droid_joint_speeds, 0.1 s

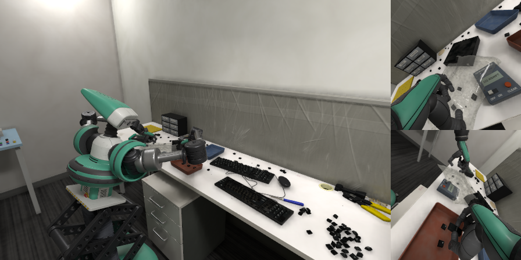R joints 125 55 -106 101 122 -56 -41, 553 -133 90, 1 1 -100, 23 97 1, 4, tips 18 33 107, 18 59 107, 7 45 65, -10 42 58, -22 41 52. L joints 144 67 -122 132 66 -66 70, 513 195 85, 0 -1 -100, -100 1 0, 28, tips 16 -17 107, 16 -76 108, 6 -43 75, -10 -40 66, -22 -39 59. Torso joints 108. Base. Camera -371 -983 702, 73 60 -33, 63 -77 -1

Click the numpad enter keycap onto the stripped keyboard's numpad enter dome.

[-0.01, -0.02, 0.00, -0.03, 0.01, 0.00, -0.02, 1.00, 0.000, 0.000, 0.000, 0.000, 0.000, 0.000, 0.000, 0.000, 0.000, 0.000, 0.000, 0.000, 0.000, 0.000, 0.000, -0.01, -0.02, 0.00, -0.02, 0.00, 0.01, 0.00, 0.71, 0.000, 0.000, 0.000, 0.000, 0.000, 0.000, 0.000, 0.000, 0.000, 0.000, 0.000, 0.000, 0.000, 0.000, 0.000, 0.000, -0.067, -0.279, 0.03]
